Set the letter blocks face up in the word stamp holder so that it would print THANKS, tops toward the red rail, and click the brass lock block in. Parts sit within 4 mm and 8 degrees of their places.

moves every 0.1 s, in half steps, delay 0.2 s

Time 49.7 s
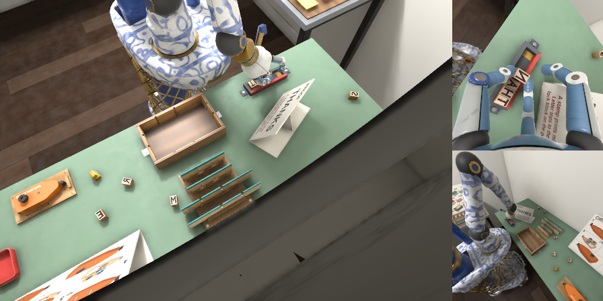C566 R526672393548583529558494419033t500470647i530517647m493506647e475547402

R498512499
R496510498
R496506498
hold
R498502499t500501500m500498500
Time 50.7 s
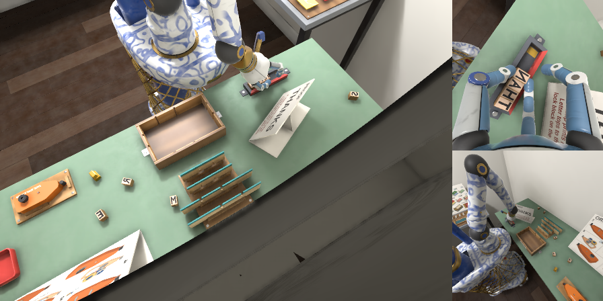C566 R526677392549583529558494419034t500469647i530517647m493507647e478549398

Rt500479500m490501500
Rt500477500m491503500
Rt500490499m491505500
Rt500502500m489509503
Rt500506500m487512505
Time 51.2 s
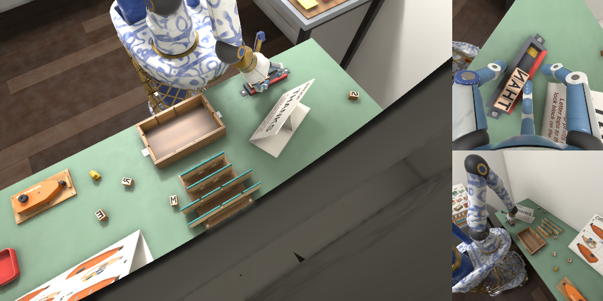C566 R526677392549583529558494419049t500448647i530517647m490506644e478549398

Rt500505501m490511506
Rm494507505
Rm496502504
Rt500501500m497497504
Rm497493503
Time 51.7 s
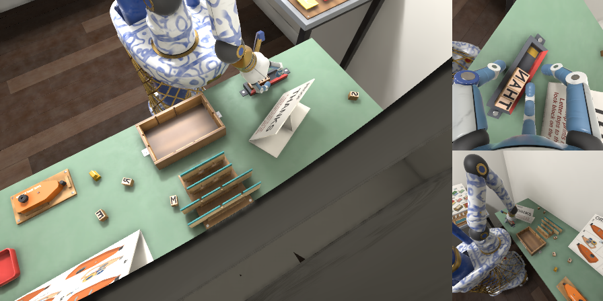C566 R525677392548583529558494419051t500451647i530517647m488513645e478549398

Rm494491503
Rm489492504
R501498503m485495504
R500492500m481500504
R500482496500498500500m485501502
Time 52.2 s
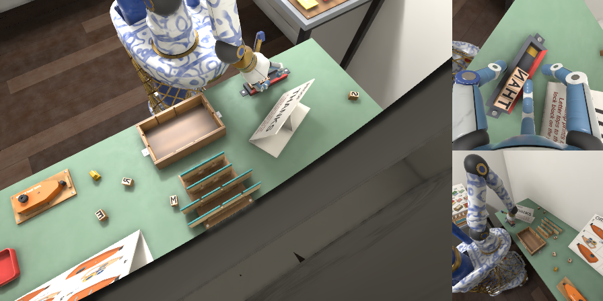C566 R526677392549583528558494419046t500452647i530517647m491506646e478549398

R502468490494496498500m490505501
R506454481484490498500m497511499
R508446471470478498500m506505498
R509444463458466497500m507500499
R512442455450456501500m506496499
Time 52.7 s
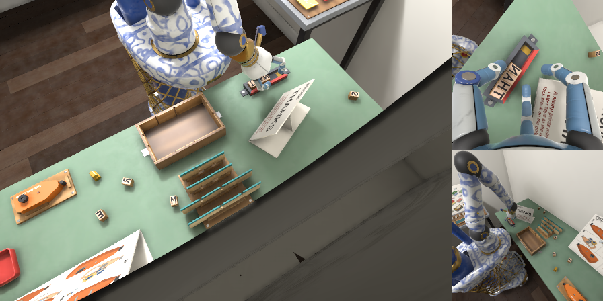C566 R526669389548584525563487423056t500452647i530517647m478512648e473546403

R514444452446450505500t500499500
R515448448445448512500
R515452448446446516500
R517456449448444520500
R516460450452442526500
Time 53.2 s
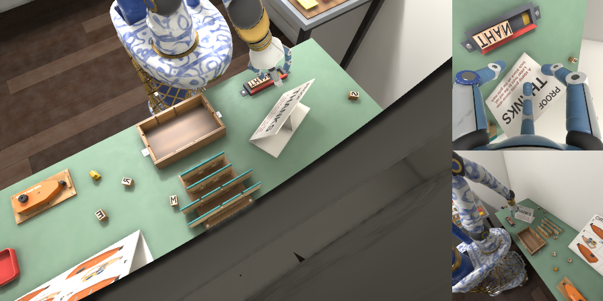C566 R529656378540592505586465462051t500451647i530517647m485509647e463541415

R516466452455440531500
R516470452457440534500
R516472452460440538500
R514476452463440541500
R514482452469440543500
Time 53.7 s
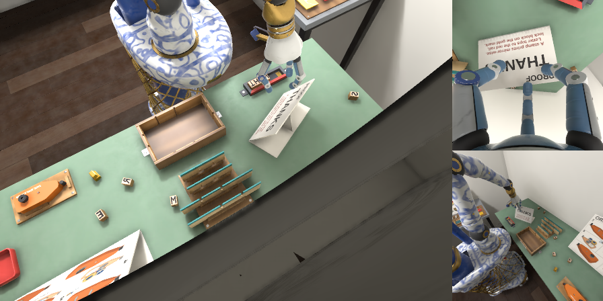C566 R533645363520596480594487530051t500451647i530517647m485509647e465541416

R515486450472440547500
R515490450475440550500
R513492449479440554500
R511498448483440556500
R511504444487442557500
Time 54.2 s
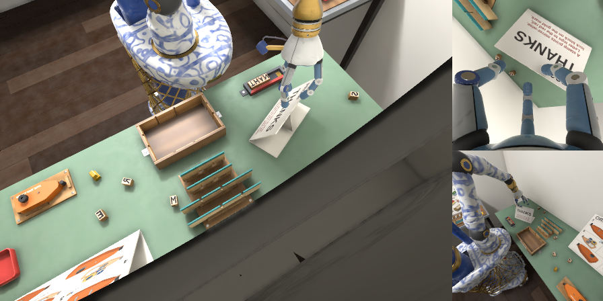C566 R536641349498592461561532573051t500451647i530517647m485509647e475544413

R509510441491444557500e562534476
R510518439495446559500
R509526437499448558500
R506532433504448558500
R503540430508450560500
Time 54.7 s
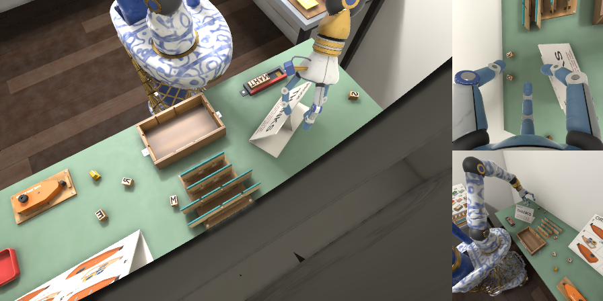C566 R538642335479583449502553585051t500451647i530517647m485509647e490552406

R503548430509452556500
R502556427512454555500
R499562424515456552500
R499568424518458551500
R497570429520462545500
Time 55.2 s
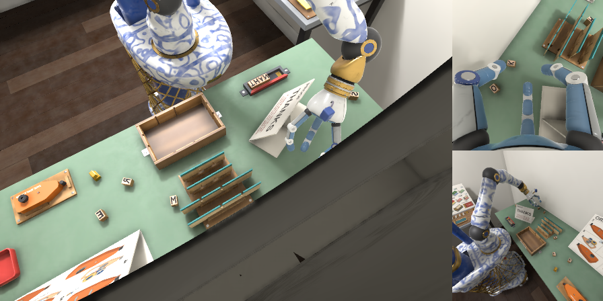C566 R539653315461571441438527574051t500451647i530517647m485509647e504567394

R498564443519470536500
R498550458515478526500
R496538472509488515500
R498528484
R499516493
